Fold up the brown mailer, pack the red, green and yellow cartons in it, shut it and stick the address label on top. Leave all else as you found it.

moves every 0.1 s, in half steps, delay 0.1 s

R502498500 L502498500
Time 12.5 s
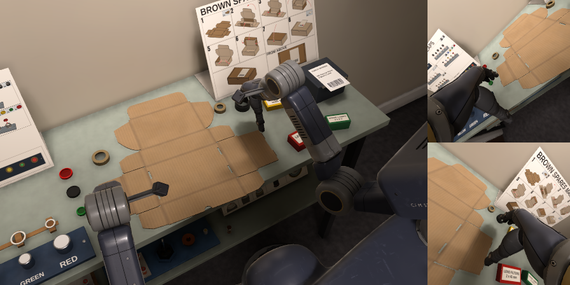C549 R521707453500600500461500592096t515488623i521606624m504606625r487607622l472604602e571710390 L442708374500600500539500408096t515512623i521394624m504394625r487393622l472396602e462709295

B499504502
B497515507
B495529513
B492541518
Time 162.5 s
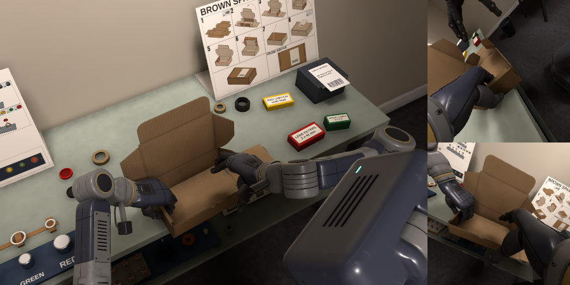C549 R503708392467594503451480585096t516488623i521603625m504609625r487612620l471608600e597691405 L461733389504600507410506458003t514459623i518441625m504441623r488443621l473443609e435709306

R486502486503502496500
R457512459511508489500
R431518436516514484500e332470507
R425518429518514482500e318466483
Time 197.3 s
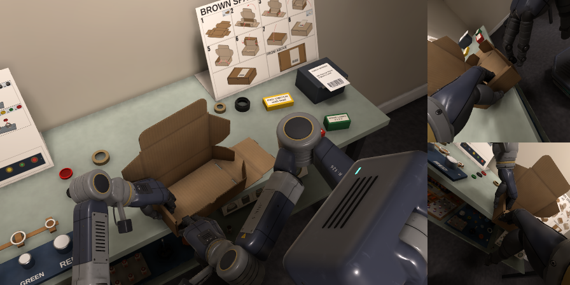C549 R483728361488597519448477582096t515488623i521602625m504609625r488607621l472604602e541670396 L460732389506600504413507452004t515454623i521434624m505436624r487439621l473436609e435709306

R494502501m501501500 Lt499490496
R495500507m501501500 Lt500491497i500506499r500501500
R493500509m501501500 Lm500503499
R493502509 Lt500492497
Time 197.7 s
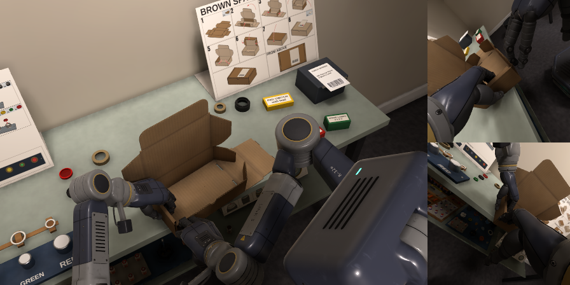C549 R481728362486597521447475581096t515488623i521602625m504605625r488607621l472604602e541670395 L460732389506600504413507452005t514455624i521434625m505436624r487438621l472436609e435709306

R493502511 Lt501491497i500505499
R493504511
R493504511m502506499 Lt503491497
R495504511 Lt504491496m500502499r500501500
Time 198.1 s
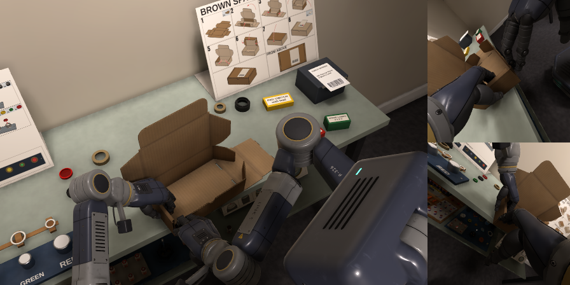C549 R480728363486597521447475581096t515488623i521602625m504604626r488607621l472604602e541670396 L460732389506600504413507452006t512456624i521435625m504436624r487438621l472436609e435709306

R497504508m502506499 Lt505490496
R499502506m501506499
R499502506
hold
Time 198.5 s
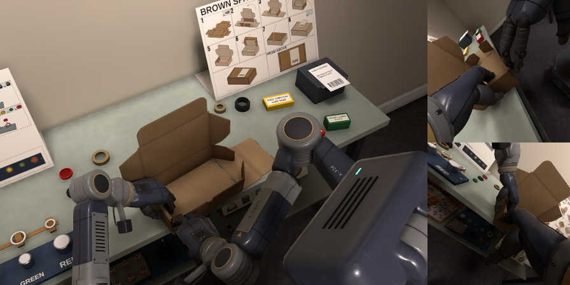C549 R479728364486597521447475581096t515488623i521602625m505606626r488607621l472604602e542670396 L460733389506600504413507452005t514456624i521435625m504436624r487438621l472436609e435709306

hold
Rm500506499
hold
hold
Rm500506498
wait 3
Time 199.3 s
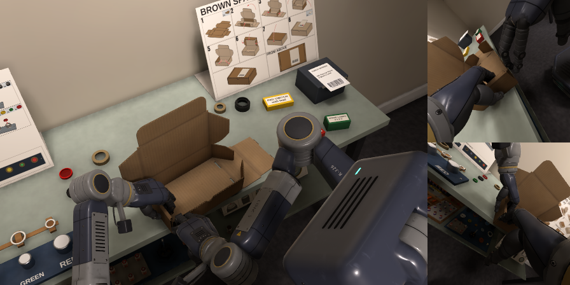C549 R479728364486597521447475581096t515488623i521602625m504606625r488607621l472604602e542670396 L460733389506600504413507452005t514456624i521435625m504436624r487438621l472436609e435709306

hold
hold
hold
hold
Lt505490497
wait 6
Rm500507499
hold
hold
Rm501506499 Lt502490497m500502500r501502499
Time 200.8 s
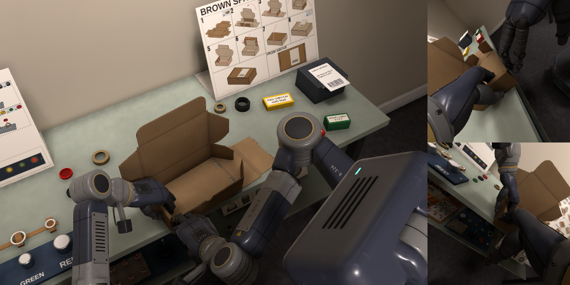C549 R479728364486597521447475581096t515488623i521603625m504607626r488607621l472604602e542670396 L460733389506600504413507452005t515456624i521435625m504436624r487438621l472436609e435709306

hold
Rm501505499
R510498501t500512501i500494500m500493499r500491500l501494503
R530492498498498498500t500517501i500490500m500488499r500487500l501491505e516488512
R551476506495494495500t500515501i500489500m500488500r499487500l500490505e539476525 Le500500498
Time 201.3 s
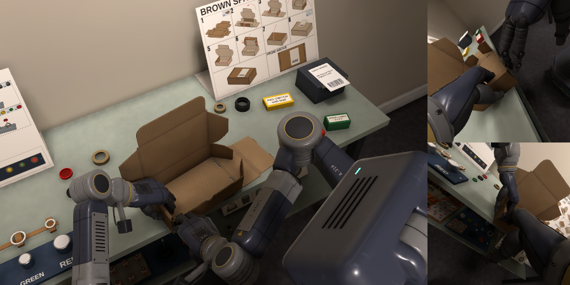C549 R482728364487597520446476581085t515498624i521596626m504601625r488599621l473598606e543669397 L460733389506600504413507452005t516455624i521434625m504436625r488439621l472436609e435709306

R568454530495488489500t500513500i500490499m500487500r499487500l500489503e582460546
R575442551496482484500t499514500i500488500m500487500r500487500l500490502e618450554
R572446559496478484500t499514500i500488500m500488500r500487500l500488501e637454545
R560460563498474486500t500512500i500487500m500488500r500488500l500487500e643462530
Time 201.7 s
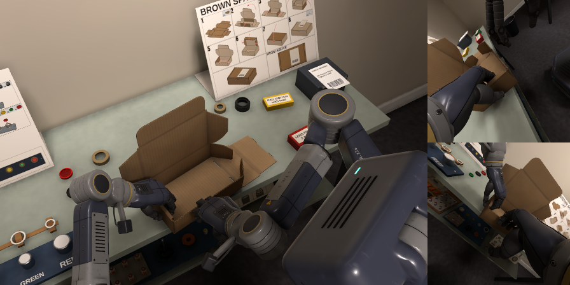C549 R497717374494599515435485574053t515515624i521582625m504585625r487582621l473584609e566659407 L460733388506600504413507452005t516455624i521434625m504436625r488439621l472436609e435709305

R542478565500470488500t500509500i500488500m500488500r500488500l500488500
R528492565503468490500t500501500i500495500m500488500r500495500l500495500
R522498566505468491500t500502500i500496500m500495500r500496500l500497500
R522500566505468493500t500498500i500499500
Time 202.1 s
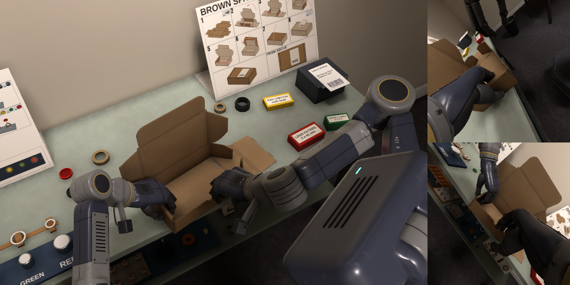C549 R505714388499599516418490556035t515521624i521572625m504572625r487572621l473574609e593656408 L460733388506600504413507452005t516455624i521434625m504436625r488439621l472436609e435709305

R522500564505466493500t501504500i500497500e591494483
R522500564505466491500t500502500i500499500m500498500
R522500566505466491500t500504500i500498500m500498500 Li499506498
R522500566503466492500t499500500i499500500m500498500
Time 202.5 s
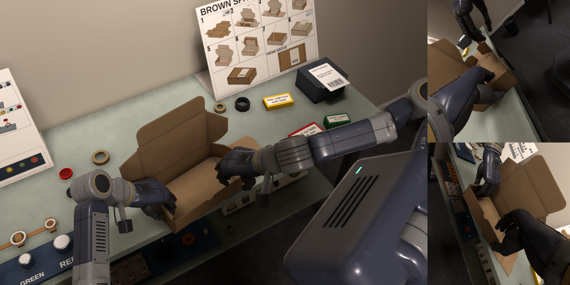C549 R509714403500598519406494533031t515524624i521570625m504571625r487571621l473572609e610655404 L460733388506600504413507452005t516455624i521434625m504436625r488439621l472436609e435709305

R522500566505466491500t500499500i499500500m500499500
R522500562505468493500t500499500i500501500
R519504558505470493500
R512510549503476496500
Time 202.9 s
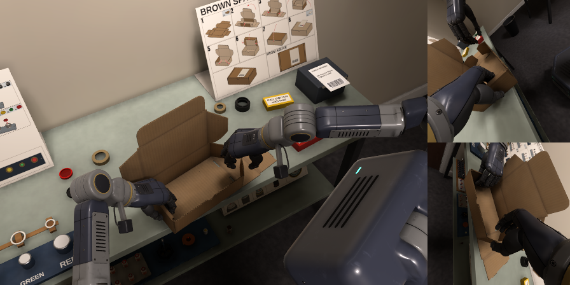C549 R513715416501598522401498512031t515524624i521570625m504570625r487571621l473572609e616656402 L461733388506600504413507452005t516455624i521434625m504436625r488439621l472436609e435709305

R502522534502486498500e497518504
R496522519502494498500e489514507 Lt500491496
R497510506e491508505
hold
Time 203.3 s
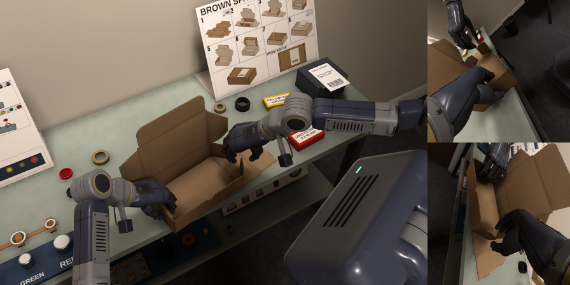C549 R514719423501597523400500502031t515524624i521570625m504570625r487571621l473572609e616661402 L460732389506600504412507452005t516455624i521434625m504436625r488439621l472436609e435709305

hold
hold
hold
R500518498500496500500t500504500i500497500m500497500r500497500l500497500
R498536500502492500500t500505500i500495500m500495500r500496500l500495500
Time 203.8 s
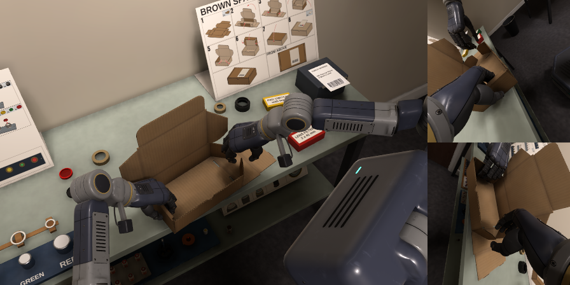C549 R514719423501597523400500503031t515524624i521570625m504570625r487571621l473572609e616660402 L460733389506600504413507452005t515455624i521434625m504436625r488439621l472436609e435709305

R498542502502492502500t500505500i500495500r500496500
R500536502502492502500t500505500i500495500m500495500r500496500l500495500
R502526500500494500500t500504500i500495500m500495500r500496500l500495500
R500516498500496500500t500504500i500495500m500495500r500496500l500495500
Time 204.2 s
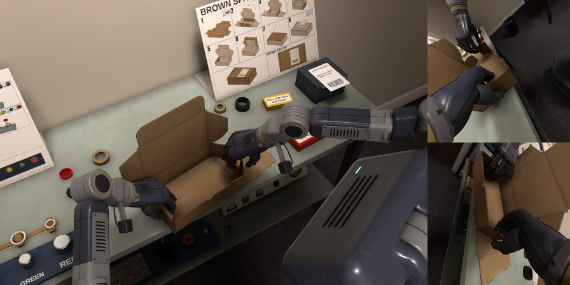C549 R513727424499597524400500496020t515529624i521565625m504565625r487566621l473567609e616667403 L460733389506600504413507452005t515455624i521434625m504436625r488439621l472436609e435709305

R500508498t500504500i500495500m500495500r500496500l500495500
Rt500505500i500495500m500495500r500496500l500495500
Rt500505500i500495500m500495500r500496500l500495500
Rt500505500i500494500m500495500r500496500l500495500
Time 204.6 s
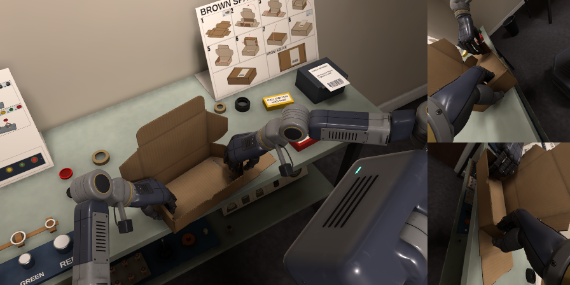C549 R513730424499597524400500495007t515535625i521558626m504558625r487560621l473560609e616669403 L460733389506600504413507452005t515455624i521434625m504436625r488439621l472436609e435709305

R500502498t500505500i500494500m500495500r500496500l500495500
R500504500t500505500i500495500m500495500r500495500l500495500
R500506502t500507497i500496498m500499499r500491500l500494500e494498503
R498508502t502521490i499489494m500496497
